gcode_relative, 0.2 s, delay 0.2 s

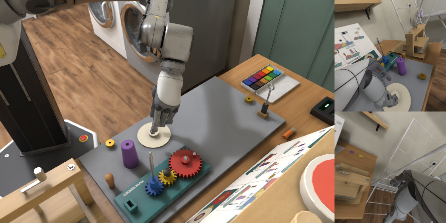R 562 7 291, 0 0 -100, 100 0 0, 104, tips 9 -10 133, 25 112 135, 7 113 135, -11 113 131. L 434 494 80, -6 -34 -94, -98 17 0, 29, tips 13 -20 135, 16 -82 136, 7 -47 80, -11 -43 71. Camera 961 406 651, -68 17 -71, 27 96 -3

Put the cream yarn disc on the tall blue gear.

T2 G91 G1 X-1.2 Y-0.2 Z-3.3
